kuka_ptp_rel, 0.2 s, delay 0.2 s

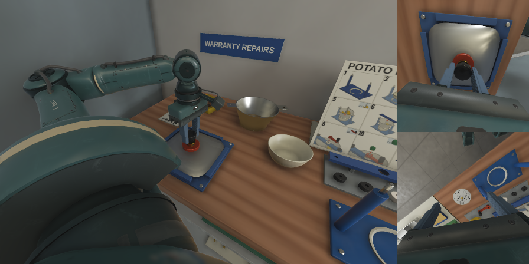R joints 119 49 -86 92 -68 115 -131, 432 -258 1054, 0 0 -100, 0 100 0, 110. L joints 78 100 -67 129 99 -97 134, 284 404 873, 1 0 -100, -97 -24 -1, 37. Torso joints 247. Base. Head 55 38. Camera 79 71 1188, 46 65 -61, 82 -58 0

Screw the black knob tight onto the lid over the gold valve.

L: PTP_REL {A1 -0.88, A2 0.08, A3 0.74, A4 -0.07, A5 0.12, A6 0.18, A7 -23.77}
L: GRIP(0.5)
